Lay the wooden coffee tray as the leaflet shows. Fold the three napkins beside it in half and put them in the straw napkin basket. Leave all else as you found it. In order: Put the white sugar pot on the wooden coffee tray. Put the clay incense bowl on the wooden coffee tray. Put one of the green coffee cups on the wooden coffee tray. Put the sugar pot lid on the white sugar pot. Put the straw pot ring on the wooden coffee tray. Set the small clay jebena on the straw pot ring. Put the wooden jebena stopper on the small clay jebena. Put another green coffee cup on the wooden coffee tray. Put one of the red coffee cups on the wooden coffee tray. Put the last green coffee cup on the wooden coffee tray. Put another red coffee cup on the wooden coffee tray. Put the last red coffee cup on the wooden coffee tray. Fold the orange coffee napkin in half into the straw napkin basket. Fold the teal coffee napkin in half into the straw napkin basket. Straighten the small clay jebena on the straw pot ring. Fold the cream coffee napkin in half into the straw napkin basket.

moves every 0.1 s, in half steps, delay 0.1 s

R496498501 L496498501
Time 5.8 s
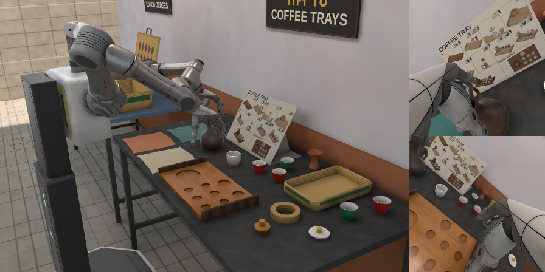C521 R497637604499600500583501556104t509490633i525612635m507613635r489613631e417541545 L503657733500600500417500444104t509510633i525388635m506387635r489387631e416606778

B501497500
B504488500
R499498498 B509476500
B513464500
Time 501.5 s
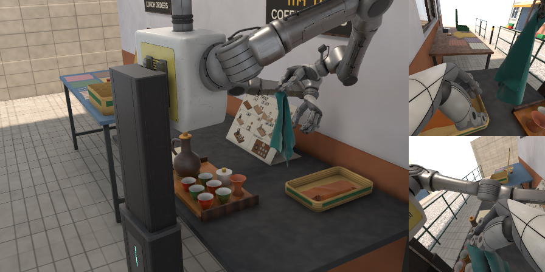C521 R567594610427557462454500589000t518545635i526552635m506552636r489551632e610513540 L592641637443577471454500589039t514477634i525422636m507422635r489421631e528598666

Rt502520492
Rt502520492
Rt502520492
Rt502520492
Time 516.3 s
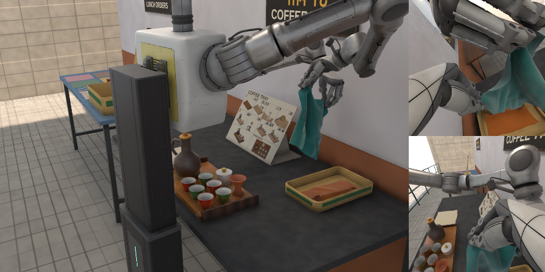C521 R588592610438579495490498600000t518545635i526552635m506551636r489551632e612513512 L616614627497600498445500584000t517456636i525447635m507448636r489449631e529587673

R513506500503474489500t502520492e508516531 L547456507516508472500t503478492
R515508499503476489500t502520492e510520528 L547456507516508472500t503478492
R516508499502476487500t502520492e508514529 L547456509516508473500t503478492
R514508497501476489500t502520492 L545460508514506474500t503478492
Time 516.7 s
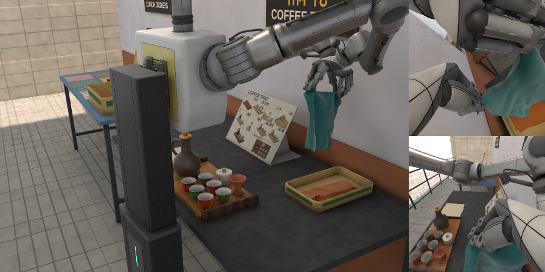C521 R592594609447584487472498596000t518545635i526552635m506551636r489551632e613515516 L628605629517598509450501587000t517456636i525447635m507448636r489449631e533580672

R510506499501478491500t502520492 L538466506513506477500t503478492
R506504500501484491500t502520492 L529472505511504482500t503478492
R503502501502488493500t502520492 L520478504508504487500t503478492
R500500500501492496500t502520492 L511484503505502490500t503478492
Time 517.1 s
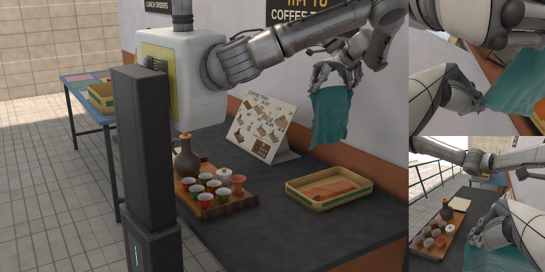C521 R596596609456587480458499591000t518545635i526552635m506551636r489551632e613516521 L638598631532593517454500589000t517456636i525446635m507448636r489449631e535575670

Rt502520492 Lt503478492
Rt502520492 Lt503478492
Rt502520492 L497500503500500500500t503478492
Rt502520492 Lt503478492
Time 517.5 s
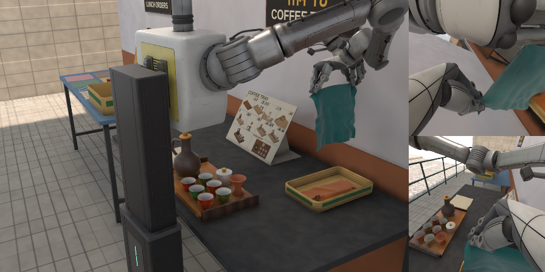C521 R597596609458588479454500589000t518545635i526552635m506551636r489551632e613516522 L640596631536591519455500589000t517456636i525446636m507448636r489449631e536574670

Rt502520492 Lt503478492
R493504498t502520492 L496504501t503478492
R493516498t502520492e502522506 L496514501t503478492e506520492
R493530498t502520492e500536506 L497530503t503478492e506534492
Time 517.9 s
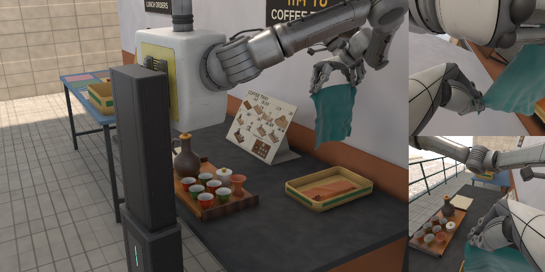C521 R597596609458588479454500589000t518545635i526552635m506551636r489551632e613516522 L640596631536591519455500589000t517456636i525446636m507448636r489449631e536574670

R494542500t502520492e503548508 L499544503t503478492e504544494
R494552502t502520492e505554509 L499552504t503478492e503546495
R494550500t502520492e504552507 L497548503t503478491e503546495
R493546498t502520492e502550506 L497546503t503478491e503544495
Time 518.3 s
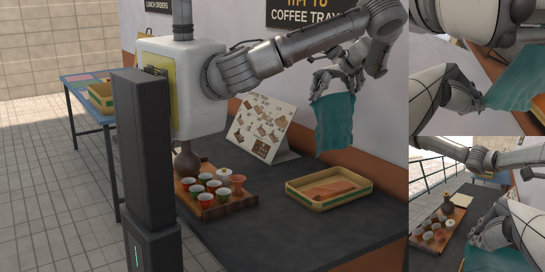C521 R597605609458588479454500589000t518545635i526552635m506551636r489551632e614524523 L640605631536591519455500589000t517456636i525446636m507448636r489449631e536583669

R491540499t502520492e502548506 L496540501t503478492e504542494
R491540499t502520492e502548506 L494540502t503478492e504542494
R493538498t502520492e502546506 L496538501t503478492e504540494
R494538500t502520492e502546506 L497538503t503478492e504538494
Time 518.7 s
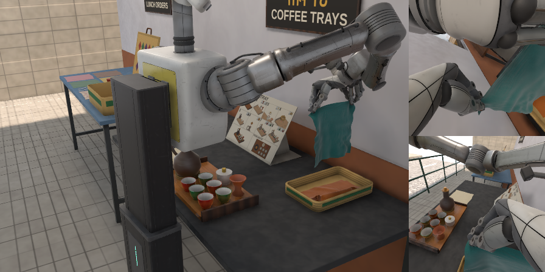C521 R597615609458588479454500589000t518545635i526552635m506551636r489551632e614533523 L640614631536591519455500589000t517456636i525446636m507448636r489449631e536592669

R494538500t502520492e502544506 L497540503t503478492e504538494
R494536500t502520492e500542506 L497536503t503478492e503536495
R493536498t502520492e500542506 L497536503t503478492e504536494
R493534498t502520492e500542506 L497534503t503478492e504536494
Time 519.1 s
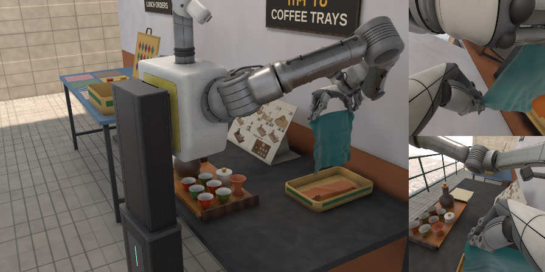C521 R597623609458588479454500589000t518545635i526552635m506551636r489551632e614542523 L640623631536591519455500589000t517456636i525446636m507448636r489449631e536601669

R494526500t502520492e499540504 L497526503t503478492e505532496
R494512500t502520492 L497512503t503478492e505518496
Rt502520492 Lt503478492
Rt502520492 Lt503478491
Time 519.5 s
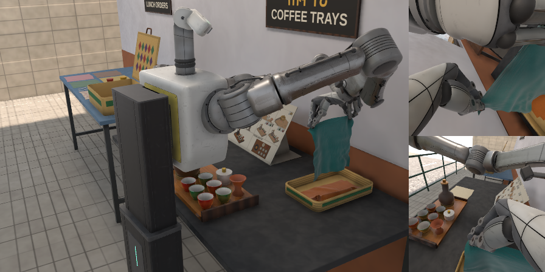C521 R597629609458588479454500589000t518545635i526552635m506551636r489551632e613548522 L640629631536591519455500589000t517456636i525446636m507448636r489449631e536607669

Rt502520492 Lt503478491
Rt502520492 Lt503478492
Rt502520492 Lt503478492
Rt502520492 Lt503478492
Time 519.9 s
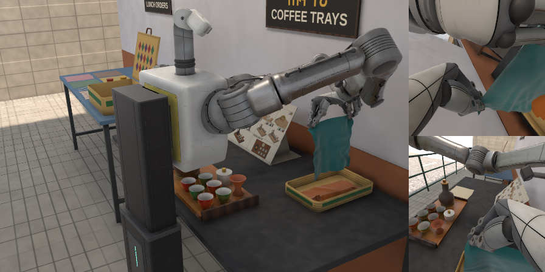C521 R597628609458588479454500589000t518545635i526552635m506551636r489551632e613548522 L640628631536591519455500589000t517456635i525446636m507448636r489449631e536607669

Rt502520492 Lt503478492
R493500498t502520492 L498500501t503478492
R496504495t502520492 L499504496t503478492
R501510489t502520492 L501510491t503478492
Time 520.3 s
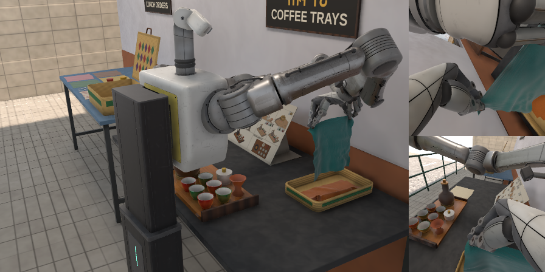C521 R597629609458588479454500589000t518545635i526552635m506551636r489551632e613548522 L640629631536591519455500589000t517456636i525446636m507448636r489449631e536607669

R503514484t502520492 L506514485t503478492
R506518479t502520492 L507518483t503478492
R507520477t502520492 L508520478t503478492
R508522474t502520492 L507524477t503478491
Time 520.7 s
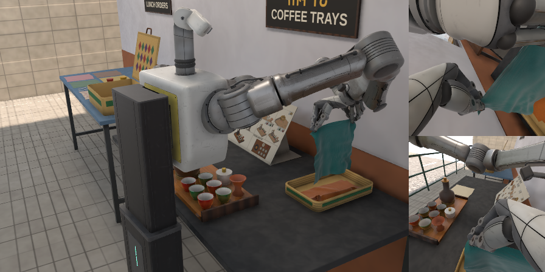C521 R599632605458588479454499589000t518545635i526552635m506551636r489551632e614550520 L642632627536591519455500589000t517456636i525446636m507448636r489449631e537608667

R508524474t502520492 L509522476t503478491
R509522476498500501500t502520492 L509522476498498501500t503478492
R508518478t502520492 L506518479t503478492
R505514484t502520492e507524489 L503514484t503478492
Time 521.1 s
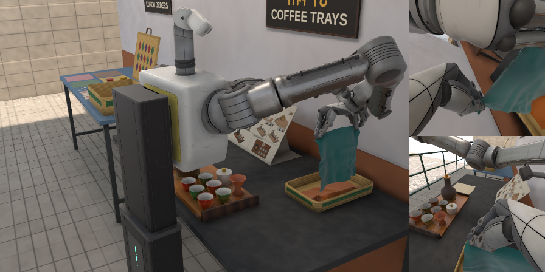C521 R602637600458588478454500589000t518545635i526552635m506551636r489551632e615553517 L644637622536592519454500589000t517456635i525446636m507448636r489449631e539610663

R503510489t502520492e507524489 L501510489t503478492
R499506492t502520492e505518496 L499506492t503478492
Rt502520492e503510503 Lt503478492
R496500499t502520492 Lt503478492
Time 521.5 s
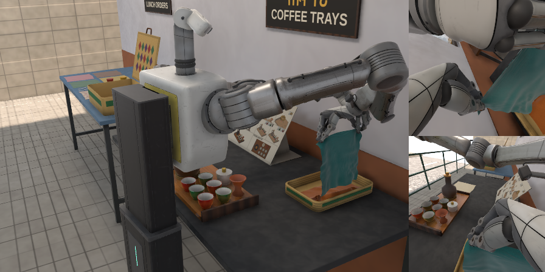C521 R603639598458588478454500589000t518545635i526552635m506551636r489551632e616556515 L645639619536592519454500589000t517456636i525446636m507448636r489449631e540611661

Rt502520492 Lt503478492
Rt502520492 Lt503478492
Rt502520492 Lt503478492
Rt502520492 Lt503478492
Rt502520492 Lt503478491
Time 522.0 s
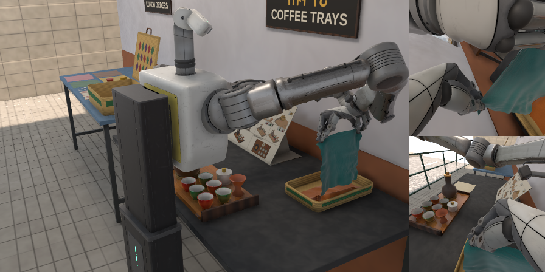C521 R603639598458588478454500589000t518545635i526552635m506551636r489551632e616556515 L645639620536592518454500589000t517456636i525446636m507448636r489449631e540611661

Rt502520492 Lt503478491
Rt502520492 Lt503478492
Rt502520492 Lt503478492
Rt502520492 Lt503478492
Rt502520492 Lt503478492
Rt502520492 Lt503478492
R497500497t502520492 L497500499t503478492
R498504494t502520492 L500504494t503478492
R499510490t502520492 L502508487t503478492
R501516485t502520492 L502510480t503478492
